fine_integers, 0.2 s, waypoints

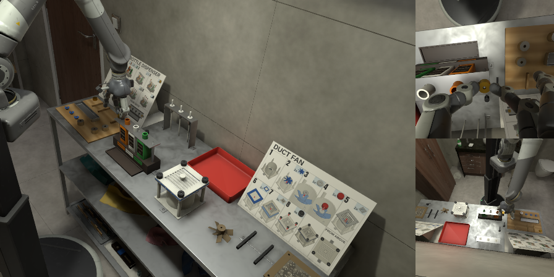R 456 -268 174, 0 0 -100, 74 67 0, 18, tips 0 -22 176, 30 98 175, 0 19 177, -30 103 173. Base. Camera -779 -708 978, 82 2 -57, 11 -99 13
45574,-26760,17401,-12703,-28732,14,1768,0,-2191,17555,3034,9820,17486,0,1907,17719,-3034,10297,17339,0,0,0

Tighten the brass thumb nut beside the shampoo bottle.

45640,-26800,17389,-19058,-24971,13,412,0,-1360,17290,3034,9420,17586,0,672,17283,-3034,10929,16927,4,-1,-1
